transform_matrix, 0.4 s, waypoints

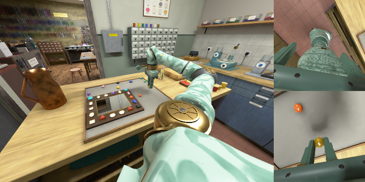R 220 -643 1125, 0 0 -100, 63 -78 0, 22. L 337 90 1392, 0 0 -100, 0 -100 0, 110. Base. Head -68 32. Camera 89 -83 1429, 33 -79 -52, -92 -38 0
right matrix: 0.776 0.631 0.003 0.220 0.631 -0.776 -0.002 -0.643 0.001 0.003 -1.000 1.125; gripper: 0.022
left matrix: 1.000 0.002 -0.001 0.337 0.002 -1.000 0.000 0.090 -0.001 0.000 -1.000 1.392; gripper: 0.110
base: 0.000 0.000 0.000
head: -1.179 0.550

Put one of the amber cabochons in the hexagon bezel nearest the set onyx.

right matrix: 0.720 0.694 0.004 0.260 0.694 -0.720 0.002 -0.496 0.005 0.001 -1.000 1.129; gripper: 0.000
left matrix: 1.000 0.002 -0.001 0.337 0.002 -1.000 -0.001 0.090 -0.001 0.001 -1.000 1.392
head: -1.177 0.550
